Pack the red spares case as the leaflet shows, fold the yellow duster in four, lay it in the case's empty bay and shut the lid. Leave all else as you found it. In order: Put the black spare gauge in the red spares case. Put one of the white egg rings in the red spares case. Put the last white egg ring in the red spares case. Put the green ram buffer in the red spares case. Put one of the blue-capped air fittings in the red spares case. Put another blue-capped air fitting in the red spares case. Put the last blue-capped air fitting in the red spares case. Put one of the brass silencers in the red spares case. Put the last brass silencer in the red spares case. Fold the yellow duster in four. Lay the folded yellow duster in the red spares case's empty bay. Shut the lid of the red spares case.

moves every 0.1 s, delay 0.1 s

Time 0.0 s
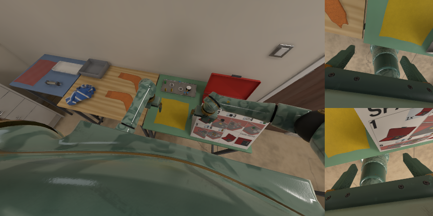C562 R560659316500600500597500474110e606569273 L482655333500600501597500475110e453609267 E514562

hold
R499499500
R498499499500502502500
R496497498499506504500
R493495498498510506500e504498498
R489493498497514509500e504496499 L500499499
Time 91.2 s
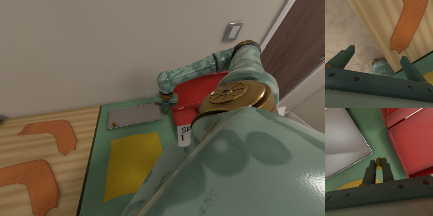C548 R508620351500600500600500492015e573539349 L384604228479597514554500584110e399558149 E443548

R556498496500507500500e534466470
R555498495500507499500
R556499494500508499500
R557499494499508499500
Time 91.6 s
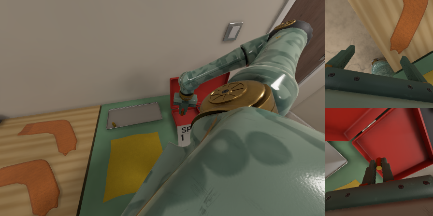C548 R532619349500600500598500481015e587524336 L384604228479597514554500584110e399558149 E443548

R556498495499507500500e521474464
R556498495500507500500e519479463
R556499495500507500500e516482465
R555499495500507500500e512485467
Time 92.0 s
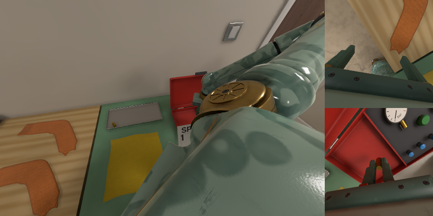C548 R555619347500600500596500471015e596512321 L384604228479597514554500584110e399558149 E443548

R555499495500507500500e511488468
R555498494500507499500e510492470
R557498495500507499500e510495471
R556500495500507500500e506497478
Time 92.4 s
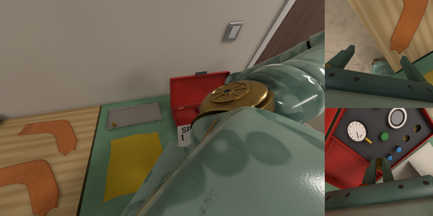C548 R579619345500600500592500461015e601507308 L384604228479597514554500584110e399558149 E443548

R548506495500506500500e501498492
R537513496500505499500e499501505
R522519498e499507512
R509520500
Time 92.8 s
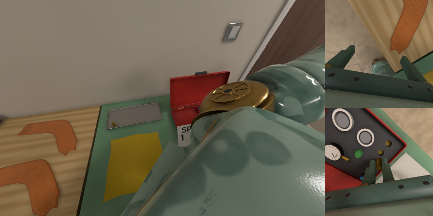C548 R598623343500600500589500454015e603507303 L384604228479597514554500584110e399558149 E443548

R501513500
hold
hold
hold
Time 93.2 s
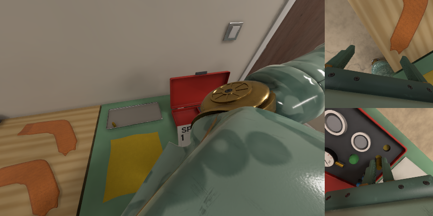C548 R598627343500600500589500454015e603510306 L384604228479597514554500584110e399558149 E443548

R500500500
R500502501
R500504501
R500505501
R500505500
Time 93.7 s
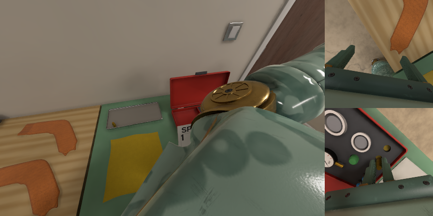C548 R598628343500600500589500454015e603510307 L384604228479597514554500584110e399558149 E443548

R500505500
R500505500
R500504500
R500504500
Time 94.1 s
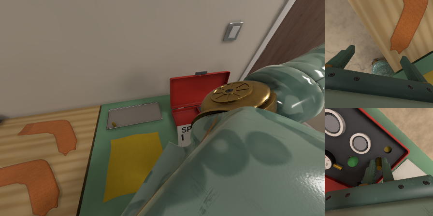C548 R598630343500600500589500454015e603512308 L384604228479597514554500584110e399558149 E443548

R500505500
R500505500
hold
hold
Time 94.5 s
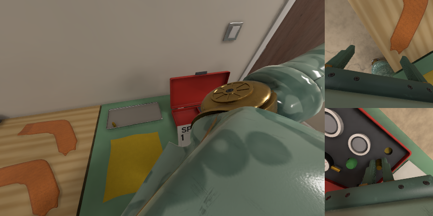C548 R598632344500600500589500454015e603513310 L384604228479597514554500584110e399558149 E443548

R500500500500501500514
R500500500500500500507
R500498500500500500500
R500485499
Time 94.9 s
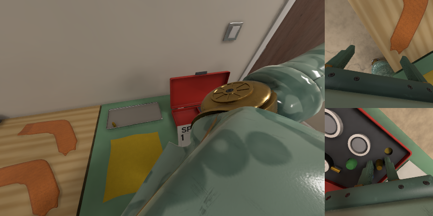C548 R598633344500600500589500454022e603513310 L384604228479597514554500584110e399558149 E443548

R497473500
R481473501500498500500
R463481503500495500500e489483508
R451491505499494500505e487490519
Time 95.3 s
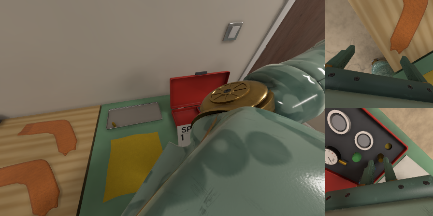C548 R595624344500600500589500454022e601507308 L384604228478597514554500584110e399558149 E443548

R445498505499494500503e486496526
R444501504500493501500e486502528
R444501504500493501500e489507526
R444501505500493501500e490513526
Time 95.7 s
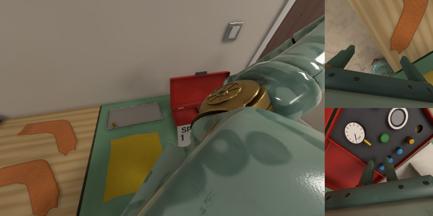C548 R573622346501600500593499463025e595504317 L384604228478597514554500584110e399558149 E443548

R444501505500494500500e490517526
R445501505500494500500
R445501505500493501500
R445501505501493501505
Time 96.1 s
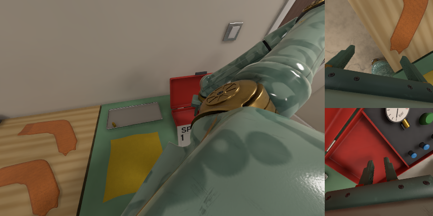C548 R549623348501600499596499472025e590511329 L384604228479597514554500584110e399558149 E443548

R445501505501494500503
R445500505500494500500
R444500505500493501500
R445501503500493501500
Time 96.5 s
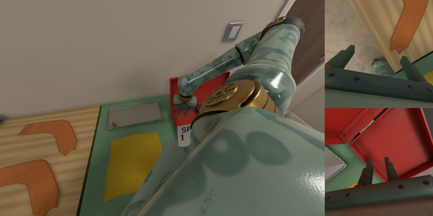C548 R526623350501600500598499481028e582524341 L384604228478597514554500584110e399558149 E443548

R445501501500493500500
R445501500501493500500
R445501498501494501500
R445501495500494501500e457537513
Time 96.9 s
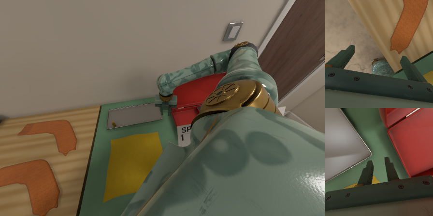C548 R502623351501600500600499491028e569543350 L384604228478597514554500584110e399558149 E443548

R444500493500493500500e452532511
R444500492501493500500
R445501491501494501500
R445501490500493501500
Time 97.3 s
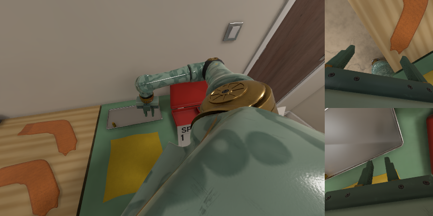C548 R479624349501600500600499501028e550557355 L384604228478597514554500584110e399558149 E443548

R446501491500493500500
R445501491501493500500
R445501491501494501500
R445501491501494501500
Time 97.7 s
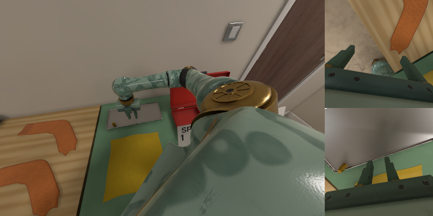C548 R455624345501600499599499510028e526565353 L384604228478597514554500584110e399558149 E443548

R447502491500494501500
R456501493500495501500
R467501495501496501500
R482501497
